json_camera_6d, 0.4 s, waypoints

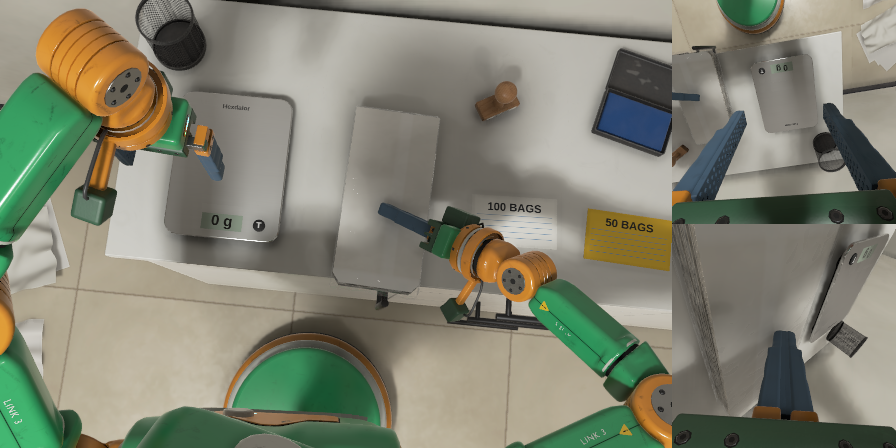R 75 -18 911, -64 -34 68, -69 -13 -71, 0. L -165 -62 649, -3 19 98, -99 -17 1, 80. Camera 953, 0 -16 -99
{"right": {"position": [0.075, -0.018, 0.911], "rotation": [-0.334, 0.930, 0.151, -0.689, -0.131, -0.713], "gripper": 0.000}, "left": {"position": [-0.165, -0.062, 0.649], "rotation": [-0.167, 0.967, -0.191, -0.986, -0.169, 0.006], "gripper": 0.080}}

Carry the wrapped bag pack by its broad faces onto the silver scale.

{"right": {"position": [0.068, 0.027, 0.907], "rotation": [-0.324, 0.936, 0.136, -0.695, -0.138, -0.706], "gripper": 0.000}, "left": {"position": [-0.164, -0.063, 0.649], "rotation": [-0.167, 0.967, -0.191, -0.986, -0.169, 0.005], "gripper": 0.080}}
